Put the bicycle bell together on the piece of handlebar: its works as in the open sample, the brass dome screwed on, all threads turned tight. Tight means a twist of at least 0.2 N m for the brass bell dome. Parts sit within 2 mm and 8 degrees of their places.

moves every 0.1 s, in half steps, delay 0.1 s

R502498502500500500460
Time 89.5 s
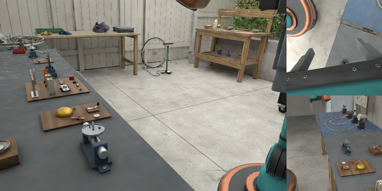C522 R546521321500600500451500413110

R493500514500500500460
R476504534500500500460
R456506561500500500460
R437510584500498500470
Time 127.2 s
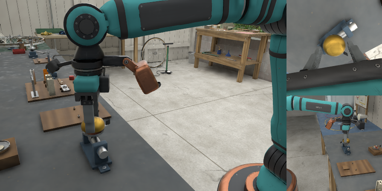C522 R467567366500600500490500599065

hold
R504496502500508500488
R504496500500518500500
R502496500500546500500
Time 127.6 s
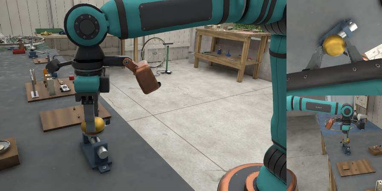C522 R467567366500600500492500600057

R502496500500574500493
R502496500500602500500
R502496500500618500500
R502496500500626500500
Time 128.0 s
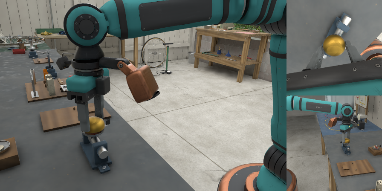C522 R467567366500600500538500592057

R502496500500628500500
R504496500498630502500
R504498500498630502500
R504498502498630502500
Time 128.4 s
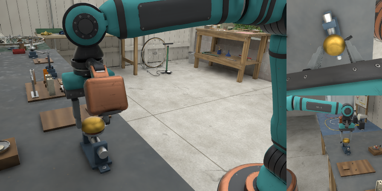C522 R467566366501600500593499537056

R502500502500628500506
R502500502500630500500
R504500502500630500500
R504500502500630502500
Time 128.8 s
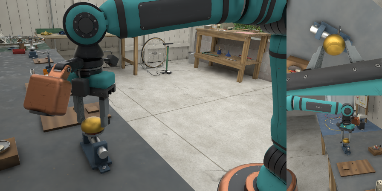C522 R467566366501600500591499459055

R504500502502628502500
R504500500502628500500
R504502500500630500500
R504502500500630500500
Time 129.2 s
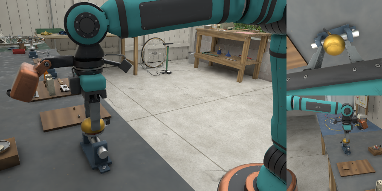C522 R467566366500600500534500406055

R504502500500630500500
R504502500500630500500
R502502500500630500500
R502500500500630500500
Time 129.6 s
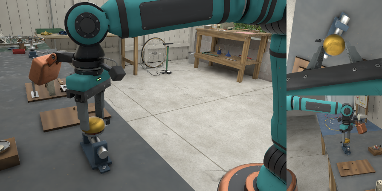C522 R467566366499600500456499410055

R502500500500628498500
R504500500500628500500
R504500500500628500500
R502500500500630500508
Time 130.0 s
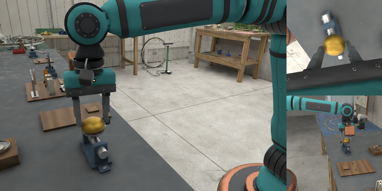C522 R467566366499600500405499469055

R502502500500630498500
R502502500500630498500
R502502502500630498500
R504502502500628500500
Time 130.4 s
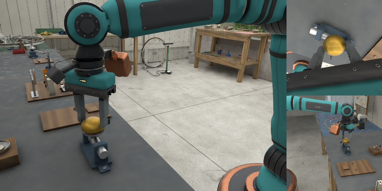C522 R467566366500600501412499547055

R504502502500598500500
R504502500500554500500
hold
R502500500
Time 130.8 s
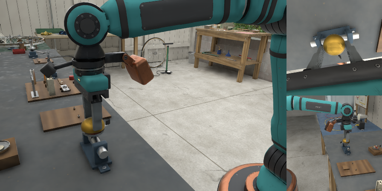C522 R467566366500600501448499586054

hold
R502496500500500500500
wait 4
R504500500498476500511
R502502500498450500500
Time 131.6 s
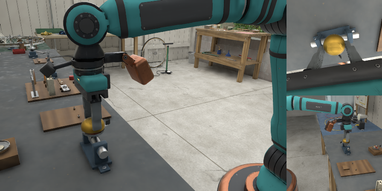C522 R467566366500600501449499586054

R502502500498414500500
R502498502500390500500
R504496502500372500500
R504496502500368500500
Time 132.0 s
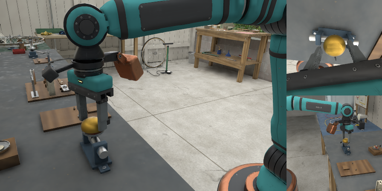C522 R467567366500600500417500556065

R502496500500366500500
R502498500500366502500
R502498500500366502500
R504496502498368502500
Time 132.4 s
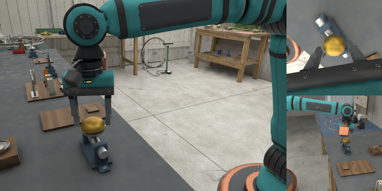C522 R467567366500600500403501477065

R502496502498368500500
R502496502500368500500
R502498500500366502500
R504496500500366502500
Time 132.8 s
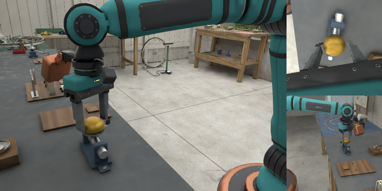C522 R467567366500600500451500413065

R504496500498366500500
R502496502498368500500
R502498502498368500500
R502498502500368500500
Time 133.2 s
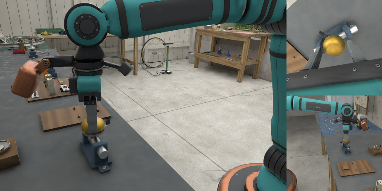C522 R467567366500600500531500405065

R502496500500366500500
R502496500500366500500
R502496502498366500500
R504496502498368500500
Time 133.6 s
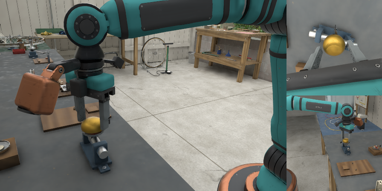C522 R467567366500600500591500459065

R502498502500368498500
R502498500500368500500
R502498500500368500500
R502496500500366500500
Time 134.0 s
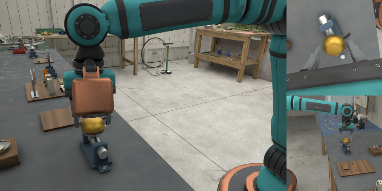C522 R467567366500600500592500538065

R502496502500366500500
R502496500502366500500
R502498502502370500500
R504496500502400500500
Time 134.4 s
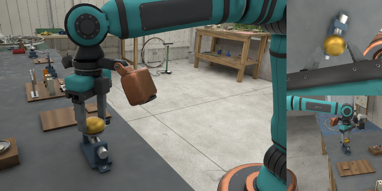C522 R467567366500600500534500594065

R502498502500444498500
R502496500
R502498500500498500500
hold
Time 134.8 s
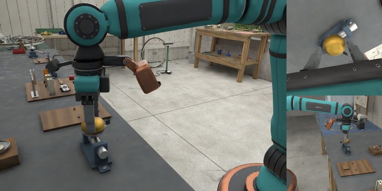C522 R467567366501600500489500599065

R504496502
hold
hold
R502498500500508500488
